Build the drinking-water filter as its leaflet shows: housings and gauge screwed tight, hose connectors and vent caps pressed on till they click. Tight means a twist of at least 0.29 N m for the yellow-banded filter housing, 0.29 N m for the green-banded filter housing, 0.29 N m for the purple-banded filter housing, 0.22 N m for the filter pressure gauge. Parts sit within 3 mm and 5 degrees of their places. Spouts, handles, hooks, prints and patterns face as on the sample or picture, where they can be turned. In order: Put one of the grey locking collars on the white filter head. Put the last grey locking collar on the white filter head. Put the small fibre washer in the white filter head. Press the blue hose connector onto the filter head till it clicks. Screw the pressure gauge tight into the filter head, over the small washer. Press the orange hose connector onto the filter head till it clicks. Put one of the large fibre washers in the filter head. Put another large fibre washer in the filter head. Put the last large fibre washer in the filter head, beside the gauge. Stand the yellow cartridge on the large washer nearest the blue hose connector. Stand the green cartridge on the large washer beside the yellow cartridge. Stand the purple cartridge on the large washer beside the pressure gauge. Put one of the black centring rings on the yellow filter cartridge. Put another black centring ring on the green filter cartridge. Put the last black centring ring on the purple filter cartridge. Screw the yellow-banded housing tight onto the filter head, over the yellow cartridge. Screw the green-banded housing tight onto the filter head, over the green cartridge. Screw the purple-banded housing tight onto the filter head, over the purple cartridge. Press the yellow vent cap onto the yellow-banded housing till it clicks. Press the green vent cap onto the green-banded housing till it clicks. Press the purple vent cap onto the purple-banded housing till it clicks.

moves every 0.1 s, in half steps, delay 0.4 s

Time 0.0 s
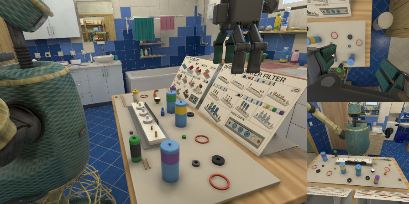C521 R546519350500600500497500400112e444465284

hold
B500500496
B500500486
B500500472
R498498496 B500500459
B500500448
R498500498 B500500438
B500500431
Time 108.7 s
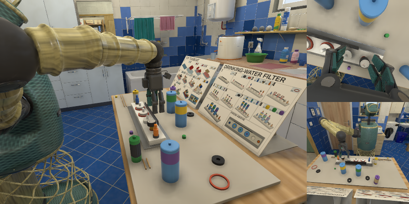C521 R501573421500600501529501404075e439503318

R564528391e485536467
R564526393e487532473
R564526393e492530479
R564526393e494526484
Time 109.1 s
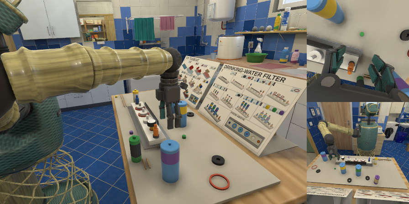C521 R515579397500600501529501404075e435512308

R564526393e499522490
R560528398e503522494
R553528408e508520497
R543530427e508518499
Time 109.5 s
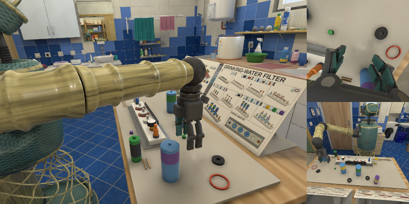C521 R528584374500600501529501404075e432520301

R533528446e508514501
R521524468
R511518485
R504508496
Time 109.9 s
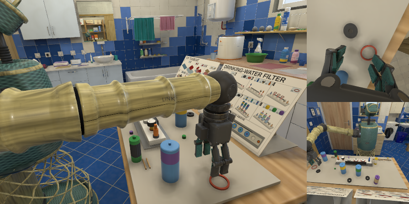C521 R541590352499600501529501404075e432525300

hold
hold
hold
hold
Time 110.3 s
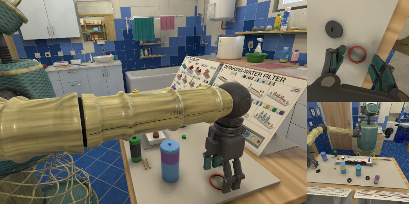C521 R545596346500600500529501404075e433527300

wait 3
R499506506
R499514510
R499518508
R500514504
R498508502
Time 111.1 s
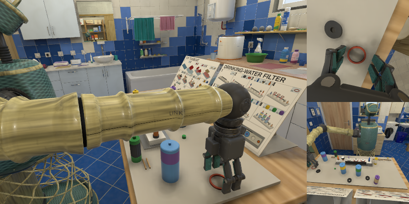C521 R545596346500600500529500404075e433527300

hold
hold
R500498500
R500498500500500500477
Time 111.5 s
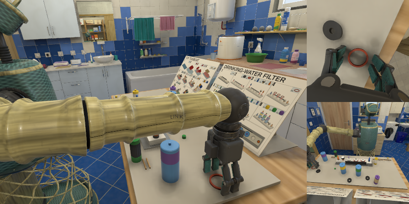C521 R545599347500600500529500404075e434528300

hold
hold
hold
hold
hold
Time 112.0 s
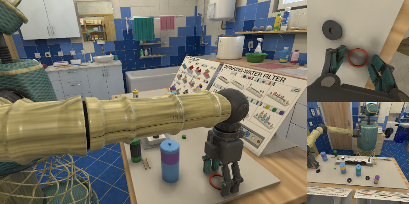C521 R545599347500600500529500404074e434528300

R498486502
R496470504
R488454517
R477446534e492486499
R462448560e492484499
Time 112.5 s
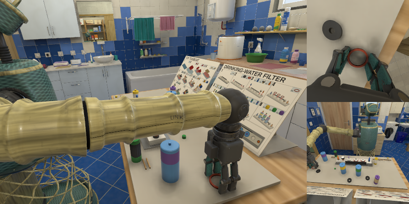C521 R545599347500600500529500404055e434528300

R448458580e490480499
R437462595e492480501
R432466601e497478506
R432468605e501476512
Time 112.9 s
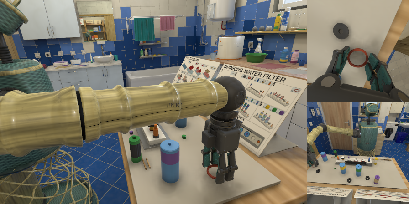C521 R542591351501600500529500404055e433525300

R432470605e504472516
R430470605e508472519
R430468605e510470523
R430468605e513464531
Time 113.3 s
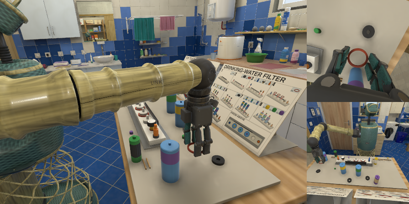C521 R530583370501600499529499404055e431521300

R430470607e514458537
R430474607e516458541
R430478605e519460544
R436494599e523466546
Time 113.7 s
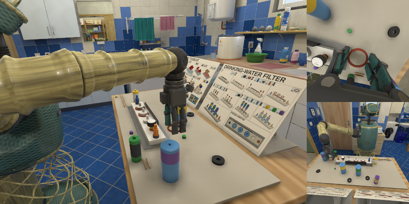C521 R515576392501600499529499404055e432515304

R441512590e525472546
R455530569e524484538
R469538549e521496528
R485534528
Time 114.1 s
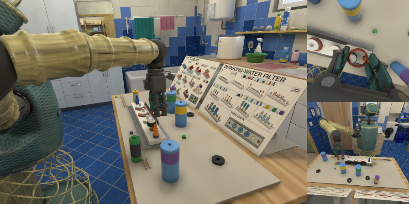C521 R500571414501600499529499404055e435505312

R491526515
hold
R498502502
hold
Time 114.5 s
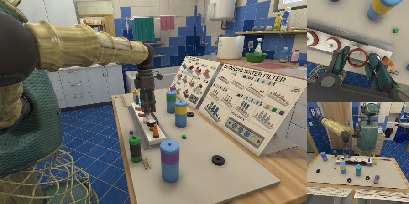C521 R490576429501600499529499404055e439501320

hold
hold
R498512500
R498526500
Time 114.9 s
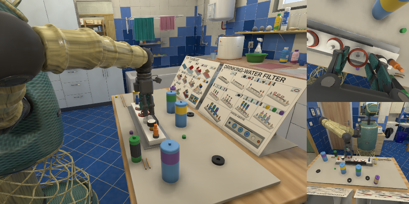C521 R489579431500600500529500404055e441502321

R500536500
R500538500e510516501
R500532500e510516501
R500526500e508510501
R498522502e506506501
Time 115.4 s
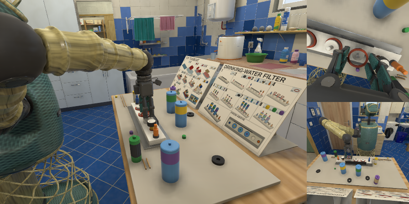C521 R488583431500600500529500404055e441502321

R498520502e506508503
R500510500
hold
hold
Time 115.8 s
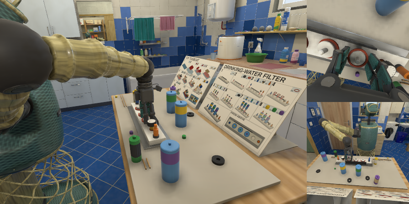C521 R489590430500600500529500404055e443505322

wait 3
R500500500
hold
hold
R498500500500500500513
hold
hold
R500500500
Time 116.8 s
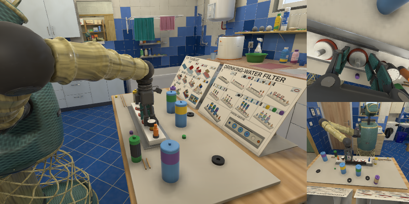C521 R489592430500600500529500404055e444506322

hold
hold
hold
R500486502
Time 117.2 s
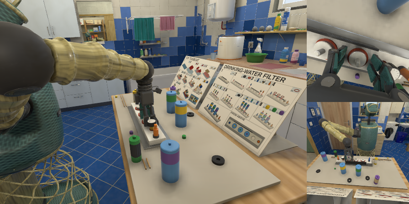C521 R488592430500600500529500404069e443506321

R500470502
R498456502
R497452508
R491458529e504480522
R483472556e516476541
R478478585e527466568
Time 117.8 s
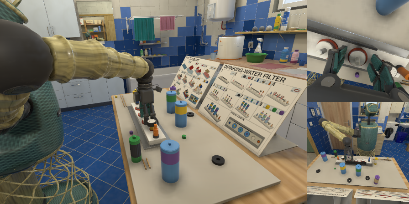C521 R489589430500600500529500404069e443505321

R472476605e531458589
R468476618e532458599
R466476622500500500500e531460605
R466476620e525464606
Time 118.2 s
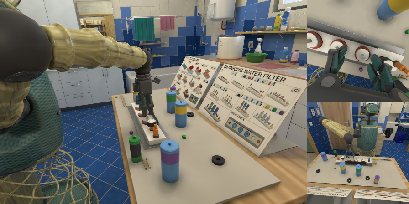C521 R487580436500600500529500404069e443500326

R468478620e521468606
R466478622e517472609
R468478620e513474607
R469480614e510480603
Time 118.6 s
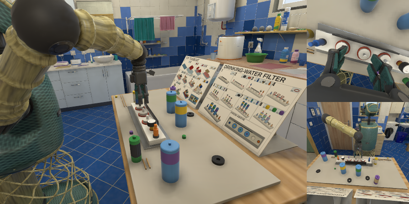C521 R480575461500600499529499404069e450491347

R472484605e508486596
R477494587e504492580
R483502568e502496562
R490508539e504502538
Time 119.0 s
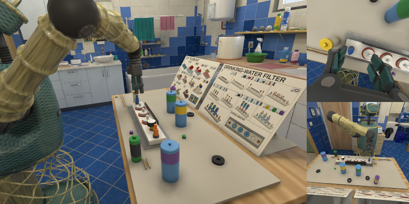C521 R473571487500600499529499404069e453484371

R496514517
R500510504
hold
hold
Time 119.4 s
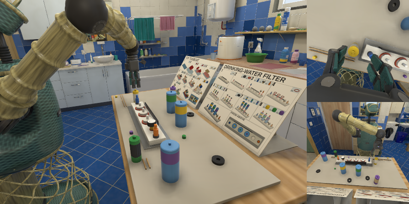C521 R467569506500600499529499404069e454482390

hold
R500508500500500500487
R498520500
R498538502
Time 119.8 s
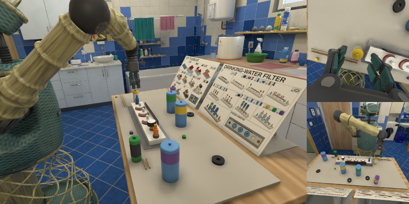C521 R467571508500600500529500404069e455482392

R500548502e515518507
R500546500e517522506
R500538500
R498526500
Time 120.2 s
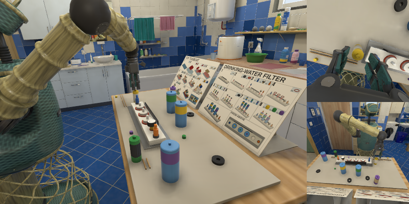C521 R467574508500600500529500404056e455483392

R498516500
R500508500
hold
hold
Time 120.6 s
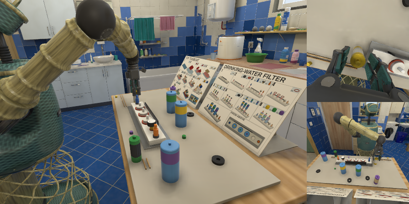C521 R467583508500600500529500404056e458486394

R500500500500500500476
R500500500
hold
hold
hold
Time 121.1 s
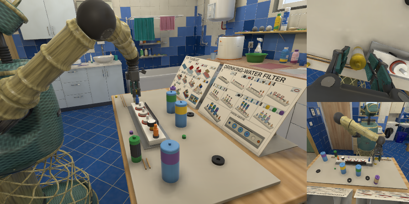C521 R467585508500600500529500404056e458487395

hold
R500486500500500500496
R500470500
R498440500e487482487
R498418500e482476484
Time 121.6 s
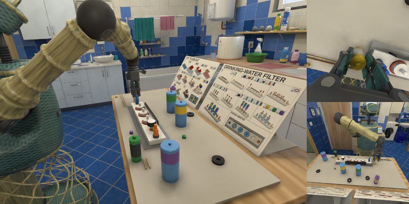C521 R467585508500600500529500404035e458487394

R500410500e478472484
R501416494e478474484
R512432475e483482468
R521450448e488492445
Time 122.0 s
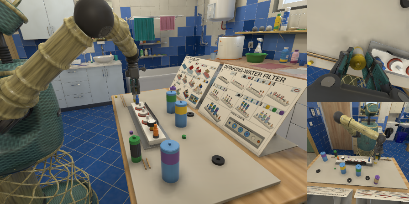C521 R466578508500600500529500404035e456484393

R532472418e492502420
R542490397e494512402
R544502393e494520402
R540512400e493522410
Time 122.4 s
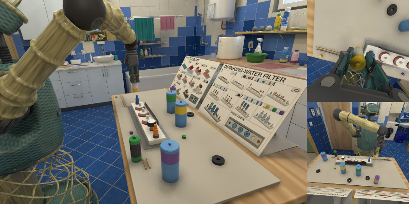C521 R468561506500600500529500404035e452479388

R530522421e495522430
R521526446e499520452
R513528471
R505522489
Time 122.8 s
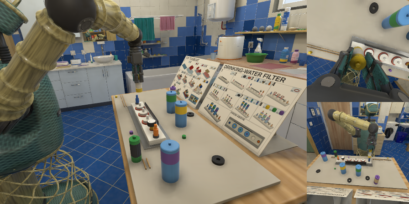C521 R476557486500600500529500404035e451481369

R500512500
hold
hold
R488500497
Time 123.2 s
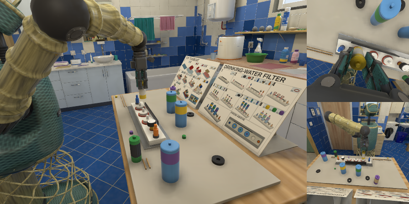C521 R481562473500600500529500404035e451486357

R478502496
R473508495
R478514496
R488520497
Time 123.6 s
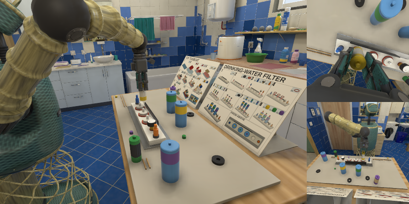C521 R481564472500600500529500404035e451486357

R496522498e508512495
R498522500
R500522500
R500520500
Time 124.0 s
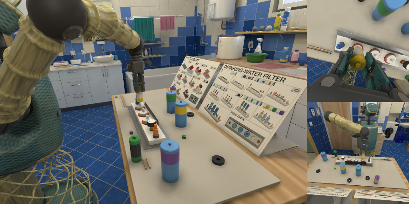C521 R477566471500600500529500404035e449485356

R500516502
R500508502
hold
hold
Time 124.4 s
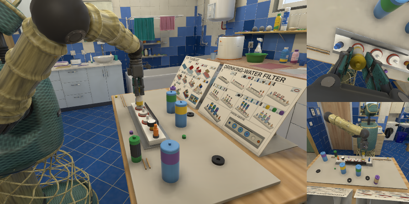C521 R476571471500600500529500404035e451487356

R500502500502500500521
hold
hold
hold
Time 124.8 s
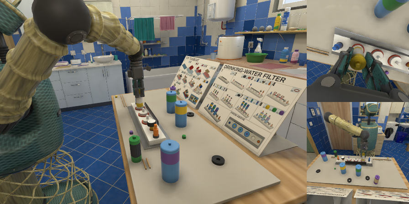C521 R476573471500600499529499404035e451487356

hold
hold
R500490500
R498476500
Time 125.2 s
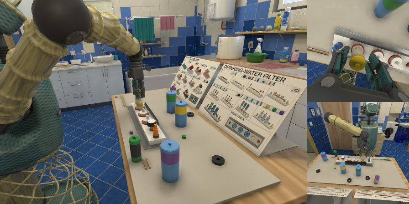C521 R476573471500600500529500404056e451488356

R498452500e490488497
R498434500e487486495
R500422500e481478496
R500420500e480476500
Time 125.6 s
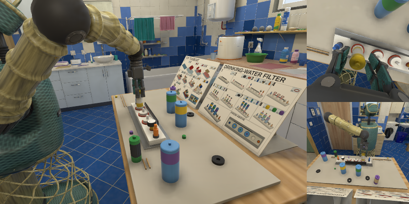C521 R476572471500600500529500404056e451488356

R500428502e482478502
R498444502e486484501
R500462500
R500478500
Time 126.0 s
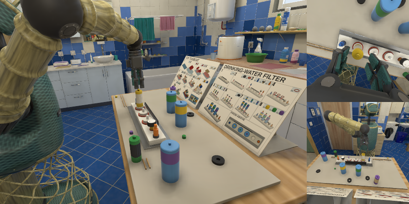C521 R476557471500600500529500404056e448484354

R500490500
hold
hold
B500500499
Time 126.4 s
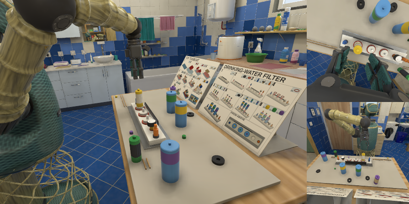C521 R476546471500600500529500404056e445480354

B500500489
B500500472
B500500455
R500498496 B500500447
B500500448
